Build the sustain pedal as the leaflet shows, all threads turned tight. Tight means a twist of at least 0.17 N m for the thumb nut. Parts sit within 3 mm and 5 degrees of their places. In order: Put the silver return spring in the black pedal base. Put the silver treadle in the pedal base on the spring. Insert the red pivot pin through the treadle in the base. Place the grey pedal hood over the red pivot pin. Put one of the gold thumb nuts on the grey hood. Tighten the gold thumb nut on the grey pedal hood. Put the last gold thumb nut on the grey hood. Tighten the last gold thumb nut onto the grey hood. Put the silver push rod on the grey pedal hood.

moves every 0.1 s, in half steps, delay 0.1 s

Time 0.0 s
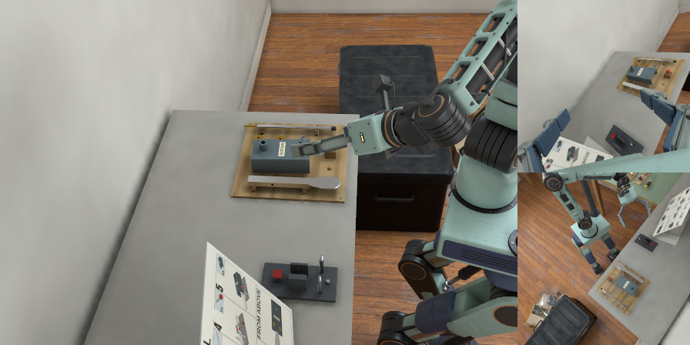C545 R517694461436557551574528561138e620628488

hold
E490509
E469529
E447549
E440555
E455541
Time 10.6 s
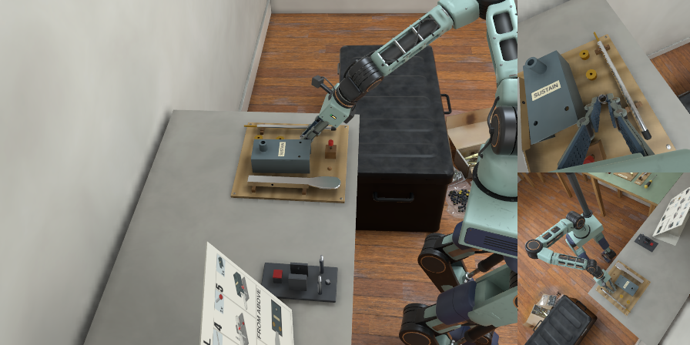C545 R515775558447583517530499595017e630683570

R503440490e515464483
R504432482499498498500
R507426464
R512428444500496500500
R516432426500496500500
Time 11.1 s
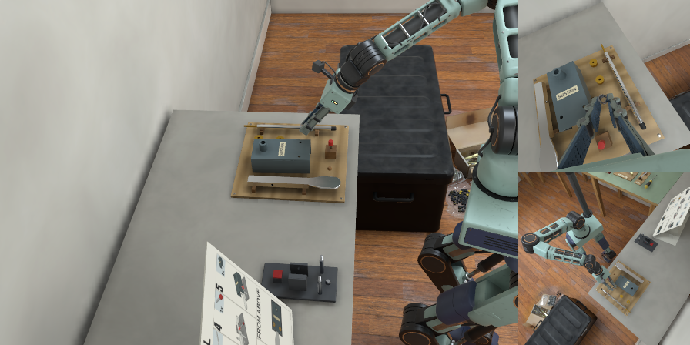C545 R517757550448584516529499596017e634671563

R517442418499496498500e507460474
R517450412e501466476
R519456408499496498500e497466474
R520462405499494498500e493468475
R520466405e489470476
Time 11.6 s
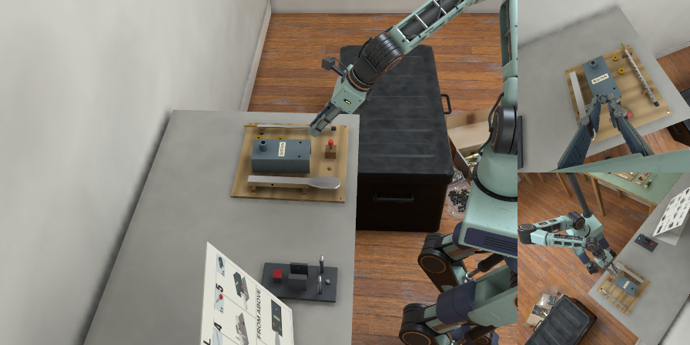C545 R522744528448584515526499597017e634660555

R518470404499496498500
R519474401498494497500
R520478400e472472474
R521480397499496498500e466470470
R519482398499494498500e463468463
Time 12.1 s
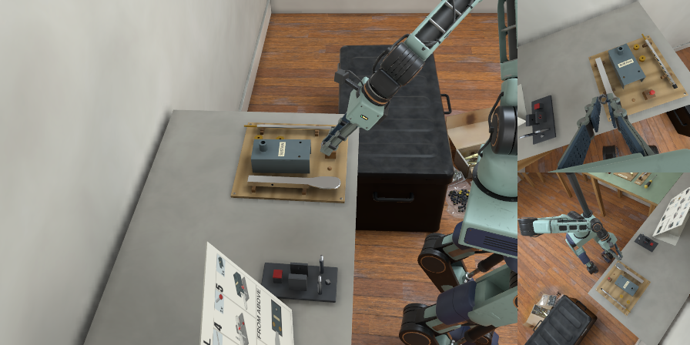C545 R528737502449585513523499597017e627650547

R519486398e461466457
R521490397499496498500e459464451
R519494395499496498500e460462443
R516498401498496497500e464462434
R514504408e468464431
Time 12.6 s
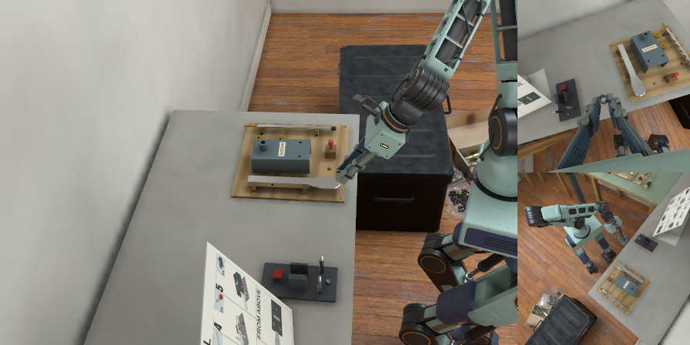C545 R534734471449586510519499598017e617640531

R511510430497498500500
R507510454
R503506478
R499502493499498498500
hold
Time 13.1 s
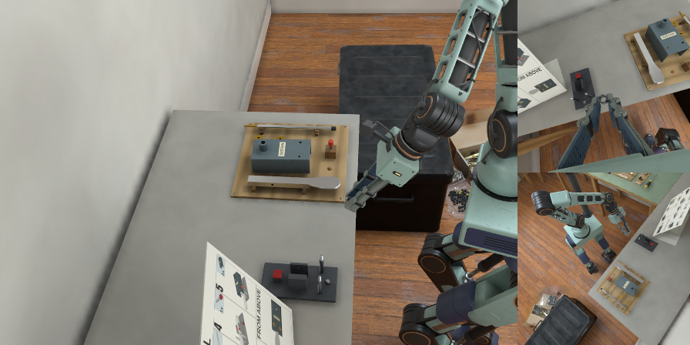C545 R535736460449586509518500598017e613635520

hold
R500500500 E501500
E514498
E539493
E572487
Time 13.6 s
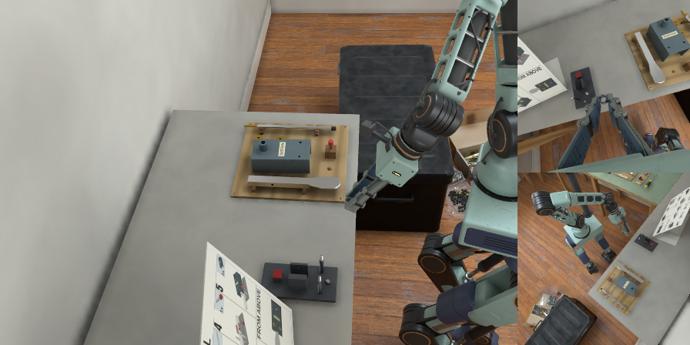C545 R535736460450586509518500598017e613635520

E603481
E627477
E645474
E652473
E650473
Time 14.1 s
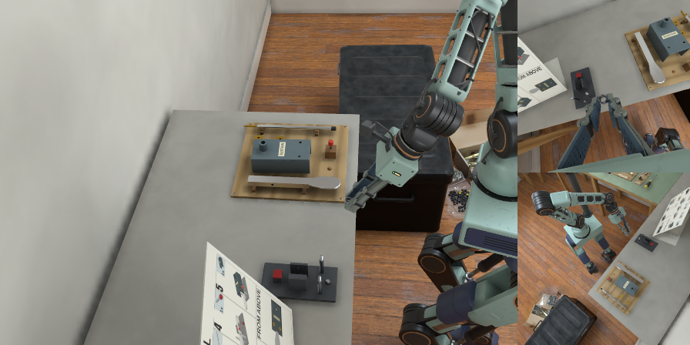C545 R535736460450586509518500598017e613635520

E636475
E614479
E583485
E549491
hold
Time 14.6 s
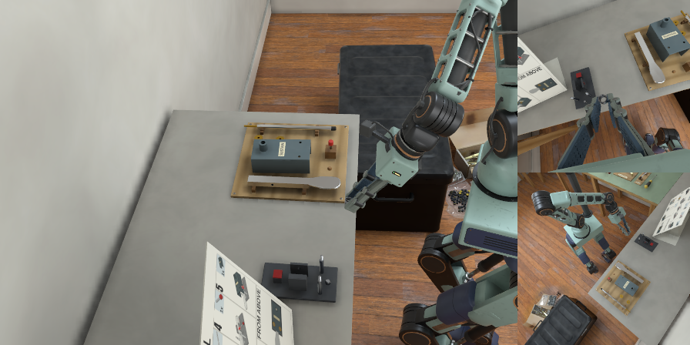C545 R535736460450586509518500598017e613635520

hold
hold
hold
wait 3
R500498500
R497494500
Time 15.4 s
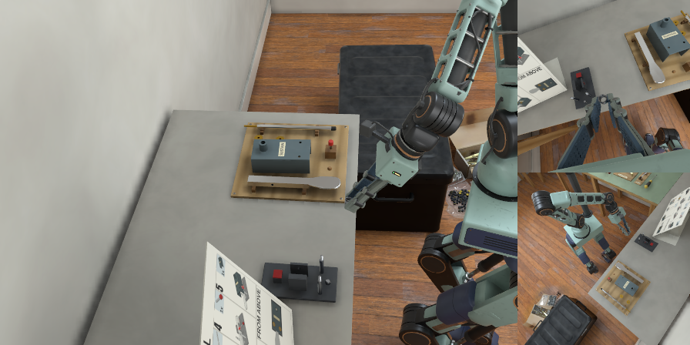C545 R535735460450586509518500598017e613635520

R494488501e507496498
R492482501502502501500e513494493
R490478502e517494488
R490476502500502500500e520492488
R489474501499502502500e521490483
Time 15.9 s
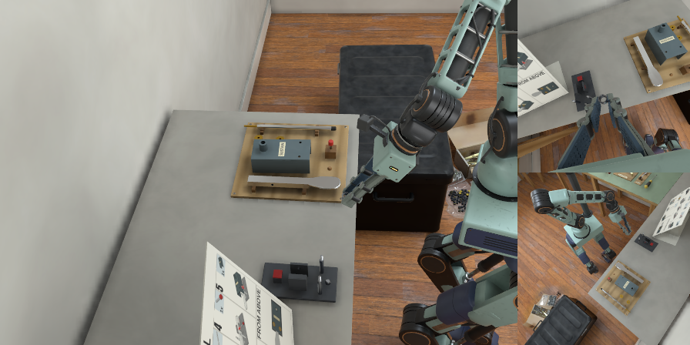C545 R533730461450586510519500598017e617634518

R487472500e523490478
R490474500502502501500e526490474
R491476498e525490469
R490480497500502500500e525490466
R490482497e523490465
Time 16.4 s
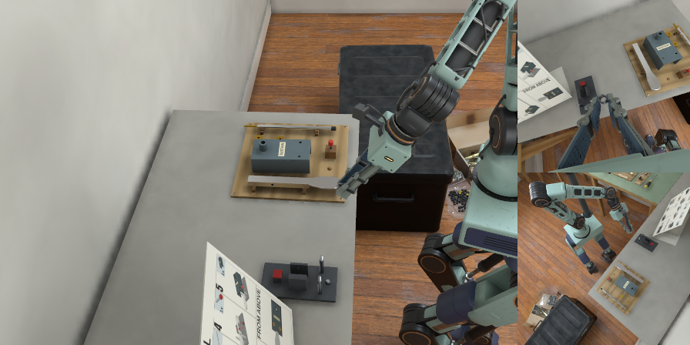C545 R530724460449585511521500598017e624631511

R491484495500502503500e522490466
R491488492500500503500e519492464
R490494490e516492461
R490500490e513494462
R492504488e510494462
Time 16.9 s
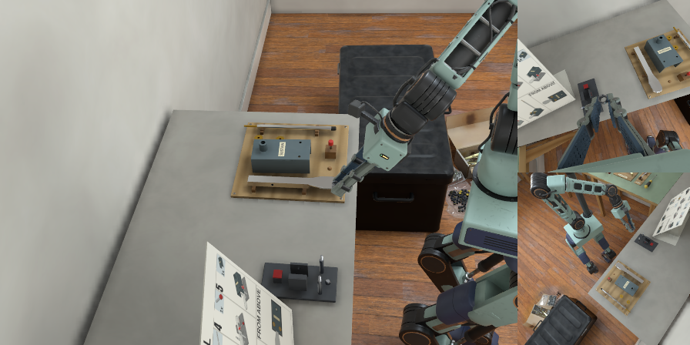C545 R528722458449585511521500598017e628629501

R492510488502498501500e506496464
R492516488500496503500e503496464
R492522488e499496466
R493528487e493498467
R494532485500496500500e489500468
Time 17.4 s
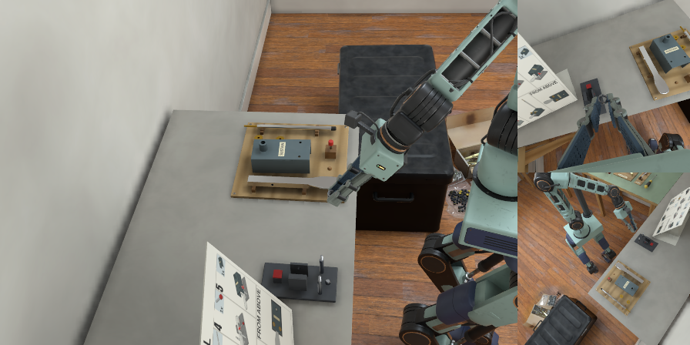C545 R525727455448585510519500598017e628628491

R496536486502496501500e487498472
R497538488e483498473
R497540488499498502500e480500477
R497540488499496502500e478502480
R500540487
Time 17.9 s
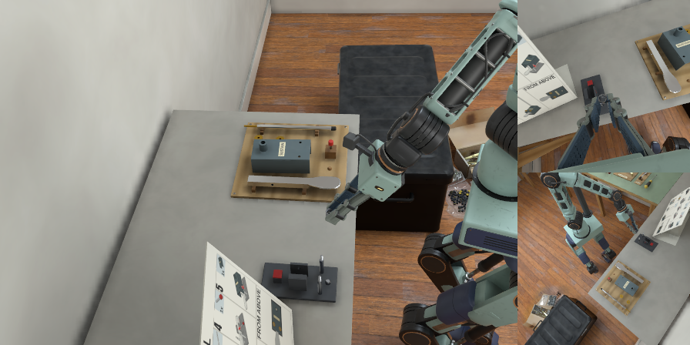C545 R524738451447584509516500599017e623628484

R503540487500498500500
R504540485
R504540485502498501500e464504494
R505536484e460504502
R505536484499498502500e455506505
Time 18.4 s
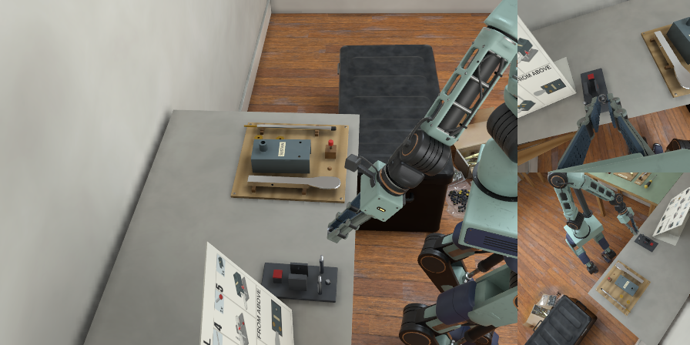C545 R526748447446584509515499599017e614629481

R505534481e454508507
R506528479500498500500e454510509
R505524481e453512511
R504518483e456512513
R505514484e455512515
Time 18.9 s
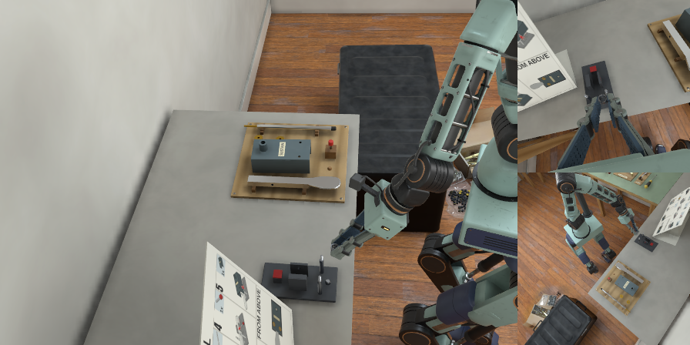C545 R527756442446584508514500599017e601631484

R504512485499500502500e459512513
R501508486e464514512
R503506487500502500500e471512510
R503502490e477510507
R501502493e485506506
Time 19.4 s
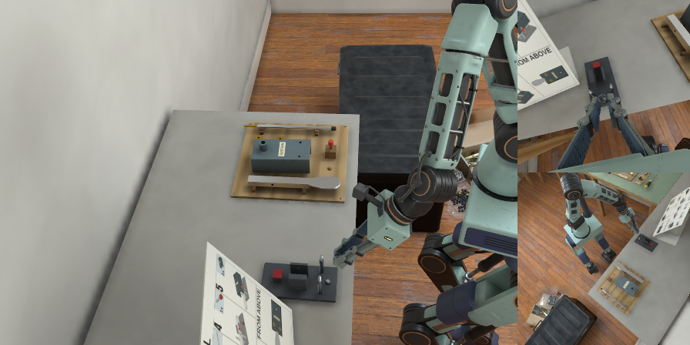C545 R528757438445583508515500599017e592634487

R500502497e492504504
Re497502500
hold
hold
R494516501500500503500
R487534500
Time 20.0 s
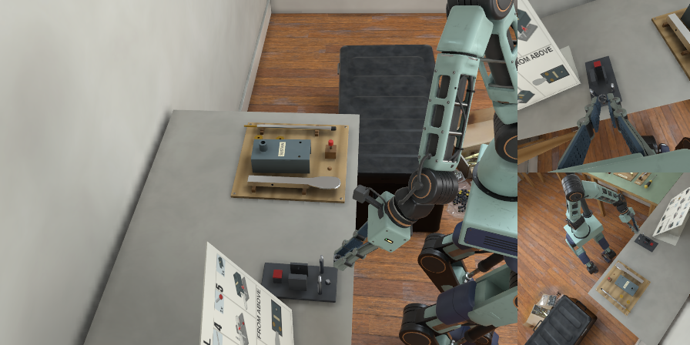C545 R527759438445583508515500599017e589636487

R483544502501500506500
R483544502501500506500
R486542502501500506500
R486542502
R492536501
